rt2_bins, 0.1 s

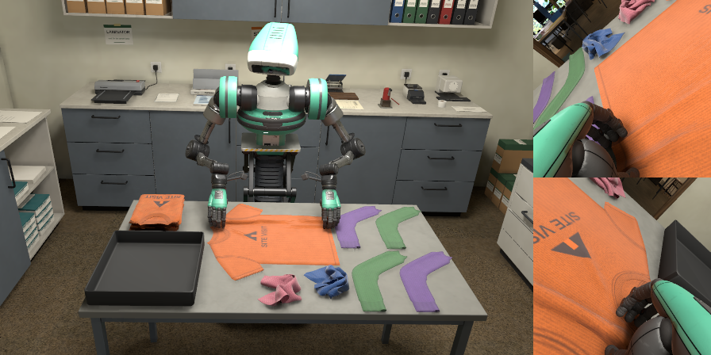R 457 -212 16, 1 0 -100, 100 0 1, 38, tips 15 21 124, 21 75 125, 4 75 125, -12 75 122, -28 77 109. L 450 217 16, 1 -1 -100, -100 0 -1, 43, tips 16 -21 124, 21 -78 125, 4 -80 125, -12 -79 122, -28 -81 109. Base. Camera 2074 -109 1012, -90 4 -44, 3 100 3

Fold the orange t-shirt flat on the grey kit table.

0 128 128 128 128 128 128 124 127 127 128 128 129 128 128 128 128 128 128 128 128 128 128 128 128 128 128 128 128 165 128 130 129 128 128 128 128 130 129 128 130 128 128 131 128 128 128 128
